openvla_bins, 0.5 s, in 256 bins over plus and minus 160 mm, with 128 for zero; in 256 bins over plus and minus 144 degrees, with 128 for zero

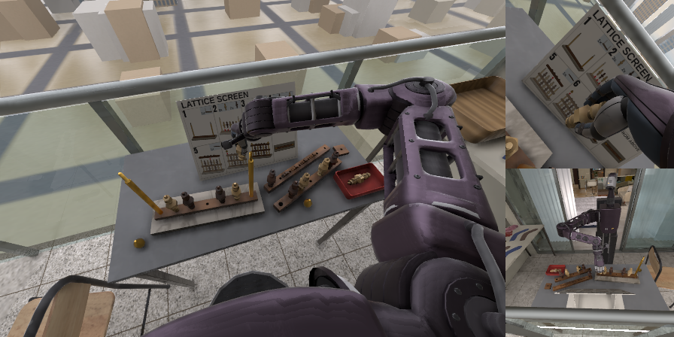R -36 -62 559, 1 59 81, -44 -72 53, 26, tips 12 20 105, 17 59 105, 3 59 106, -11 64 103, -23 62 92. Base. Head -15 54. Camera 625, 0 -58 -81

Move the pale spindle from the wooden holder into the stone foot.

46 181 113 128 122 119 36 128 128 128 128 128 128 128 128 128 128 128 128 128 128 128 128 128 128 128 128
